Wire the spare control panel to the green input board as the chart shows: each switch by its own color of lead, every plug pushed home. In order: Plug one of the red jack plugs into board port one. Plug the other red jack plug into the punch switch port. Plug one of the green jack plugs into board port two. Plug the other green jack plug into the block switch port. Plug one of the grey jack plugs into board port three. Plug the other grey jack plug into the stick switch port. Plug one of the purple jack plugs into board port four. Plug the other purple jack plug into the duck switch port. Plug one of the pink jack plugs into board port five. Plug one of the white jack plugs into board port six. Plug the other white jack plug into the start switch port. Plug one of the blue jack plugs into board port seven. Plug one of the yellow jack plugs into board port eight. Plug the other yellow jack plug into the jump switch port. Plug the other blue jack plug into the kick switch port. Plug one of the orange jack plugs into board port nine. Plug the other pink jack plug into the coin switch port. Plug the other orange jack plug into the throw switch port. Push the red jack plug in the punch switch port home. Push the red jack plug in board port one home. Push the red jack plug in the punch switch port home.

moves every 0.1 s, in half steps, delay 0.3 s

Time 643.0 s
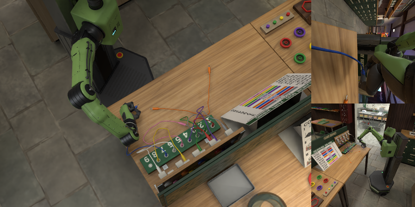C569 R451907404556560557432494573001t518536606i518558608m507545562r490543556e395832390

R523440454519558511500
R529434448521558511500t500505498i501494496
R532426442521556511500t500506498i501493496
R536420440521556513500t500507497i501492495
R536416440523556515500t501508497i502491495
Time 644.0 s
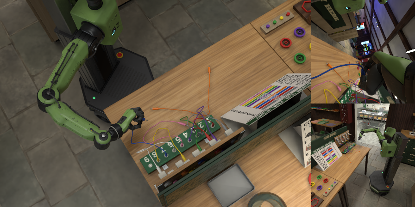C569 R464874377573568507528460587001t518536606i518558608m507545562r490543556e367841392

R502500498t500507497i502491495
Rt500504498i501494496
Rt500503499i501495497
R500500502500500500500m500500501
Rr500500501
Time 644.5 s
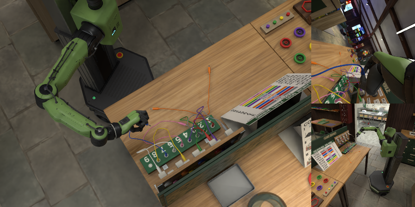C569 R468864370569572497551454573001t518536606i518558608m507545562r490543556e367836393

hold
B505500504
B517500515
B531501529
B540501537
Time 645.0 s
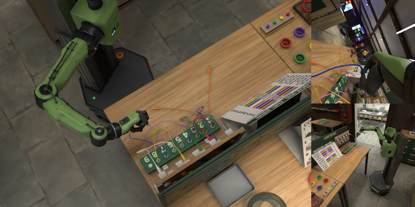C569 R468864370569572497551454573001t518535606i518558608m507545563r490543556e367836393

R510504499 B537501534
B525501522
hold
R488494503
R492496501
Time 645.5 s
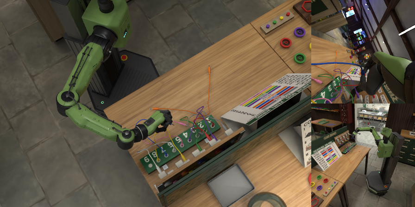C569 R497865371569572504544454577001t518535606i518558608m507545563r490543556e392836385

hold
hold
hold
hold
hold
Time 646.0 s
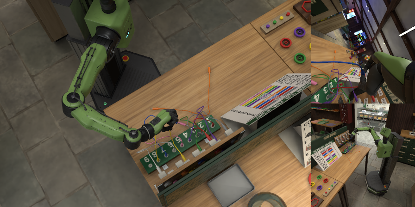C569 R499864371569572504542454578001t518535606i518558608m507545563r490543556e396836384

hold
hold
hold
hold
hold
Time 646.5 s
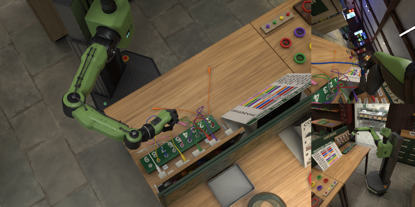C569 R500864371569572504542454578001t518535606i518558608m507545563r490543556e396836383

hold
hold
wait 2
R506500496498504500500
R528506466490522495500
R548510437481542489500
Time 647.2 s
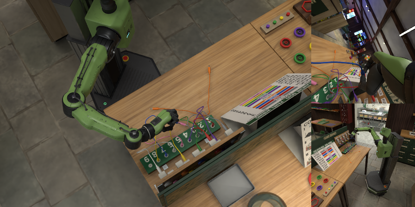C569 R499864371569572504542454578001t518535606i518558608m507545563r490543556e396836383

R553512424477550487500t499504498
R547510425475552490500t499505497i501494496
R540506433476550494500t500506497i501493496
R531502446476544498500t501507497i502492495r500500499
R516502469484526501500t501508496i502491495
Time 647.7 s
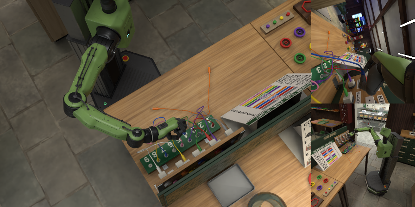C569 R510866355570565470564462567001t517535606i518558608m507545563r490543556e398835383

R505500488494510500500t501509496m500500499
Rt500508496i501492495
Rt500505498i500495497
Rt500503499i501496498
Rm500500501
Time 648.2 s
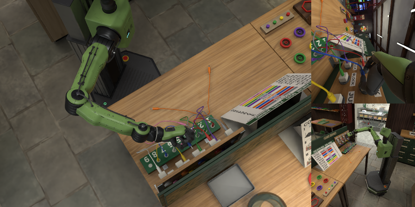C569 R513867346562560449577468556001t517535606i519557608m507545563r490543556e400832384

Rr500500501
hold
hold
hold
hold
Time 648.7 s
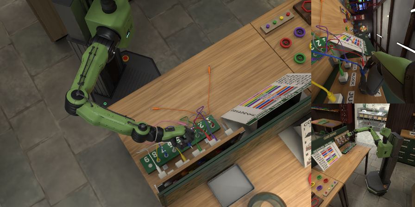C569 R513867347562560449577468556001t517535606i519557608m507545563r490543556e400832384

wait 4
R506498498498506504500
R512498493498512506500
R512498493497510508500
R510498493495504508500
R505498492493502510500e523476511
R505500492493500510500
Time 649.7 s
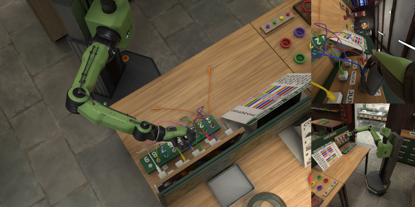C569 R514866345557561445580471552001t517535606i519557608m507545563r490543556e402829385

R506498494493500508500
R506502496495500508500
hold
hold
Rt501504498
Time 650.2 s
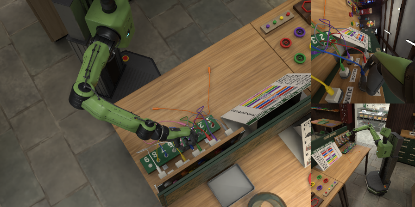C569 R516866343551562441583481553001t517535606i519557608m507545563r490543556e407822387

hold
R502498498t501505497i500495497
R504498494498500504500t501508496i501492496
R505500490494500506500t501511495i501491495
R505502490494500506500t501513493i502489493
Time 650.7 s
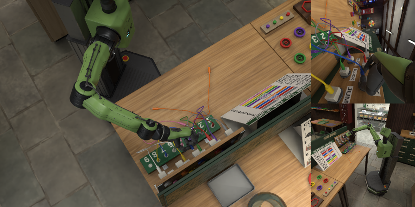C569 R516866343550563441583483553001t518535606i519557608m507545563r490543556e409821388

R505504490496500506500t502515492i503487492
R505502492496500506500t501517491i503485491r500500499
R508502493496502504500t502519489i504484489m500500499
R505502492t502520488i504482488
R503502490498500502500
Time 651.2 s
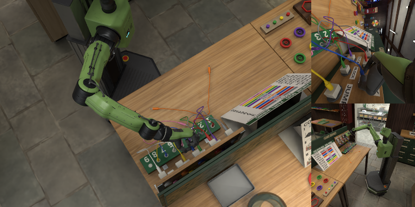C569 R517866342547563439584489553001t518535606i518557607m507545563r490543556e413818389

R503502488498500504500
R505504490
R503504492
R503504492498500502500
hold
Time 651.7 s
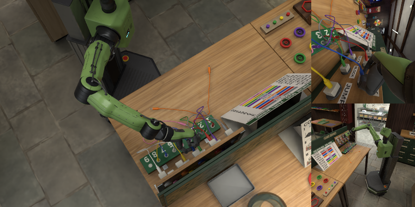C569 R517866341545564437584493553001t519535606i519557607m507545562r490543556e415817390

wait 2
R504504498t500511495i502490495
R504500502t500500501i500499500
R499484508504494498500t500499500i500502500
R489464519508486495500t500497500i499504500
R486462527508482495500t500496499i499505500
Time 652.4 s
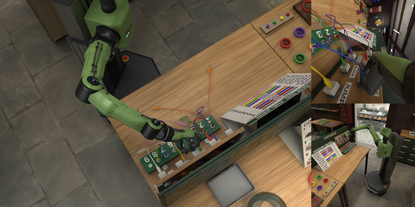C569 R518866340545563437584494553001t519535606i519556607m507545562r490543556e416816390

R489480519i499505500m500499504r500499503
Rt499498500m500499506r500499505
R502502500i500503500m500500506r500499505
Rm500500506r500499506
Rm500500505r500499505
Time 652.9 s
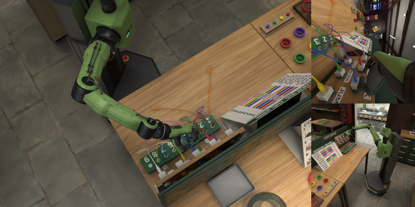C569 R516860345552565444579489561008t519530606i518562607m507544565r490542557e411816390

Rm500499504r500499504
hold
R497492512502492502500
R486476535506480502500
R474470566508464503500
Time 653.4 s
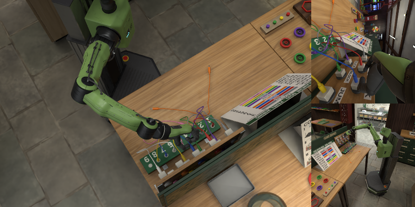C569 R516860345552565444579489561009t518530606i518564607m507543573r490540565e411816390

R464482595511450509500
R457500607511444515500
R449516608513442519500
R440524600515442519500
R430524593517442519500
